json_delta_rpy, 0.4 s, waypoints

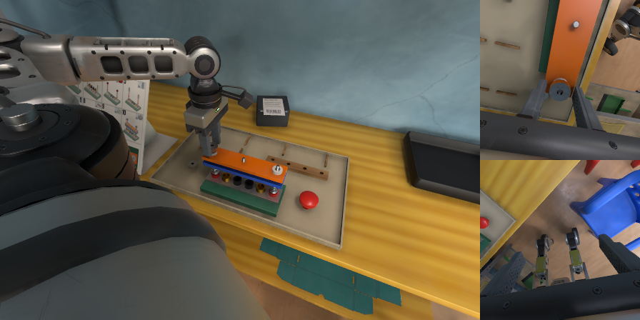R 393 -91 332, 0 0 -100, 0 -100 0, 110. L 283 440 151, 0 0 -100, -86 -51 0, 39. Base. Head 53 45. Camera 89 65 509, 43 57 -70, 80 -60 0

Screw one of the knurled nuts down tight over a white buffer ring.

{"right": {"position": {"x": 0.1, "y": 0.0, "z": -0.6}}, "left": {"position": {"x": -0.2, "y": 0.3, "z": 0.0}, "rotation": {"roll": -0.2, "pitch": 0.3, "yaw": 49.5}}, "base": {"forward": -0.6, "left": 0.0, "turn_left": 0.0}}
